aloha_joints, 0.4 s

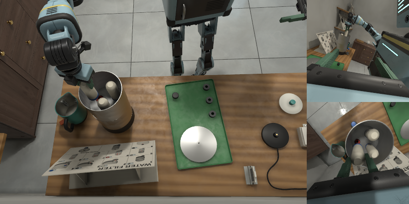R joints 136 66 -120 72 -78 99 -151, 448 -559 388, 0 -1 -100, 44 90 -1, 41. L joints 38 47 -1 123 -48 73 -30, 324 181 469, -7 -99 -9, -99 6 12, 110. Torso joints 512. Base. Camera 869 -331 1148, -37 1 -93, 18 98 -6
[0.668, 0.819, -0.014, 2.149, -0.842, 1.266, -0.525, 1.00, 2.381, 1.150, -2.091, 1.257, -1.363, 1.736, -2.627, 0.38, 0.512, 0.000, 0.000, 0.000]

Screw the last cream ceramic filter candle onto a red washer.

[0.667, 0.819, -0.014, 2.148, -0.842, 1.267, -0.525, 1.00, 2.331, 1.229, -2.096, 1.392, -1.395, 1.660, -2.563, 0.29, 0.512, 0.000, 0.000, 0.000]
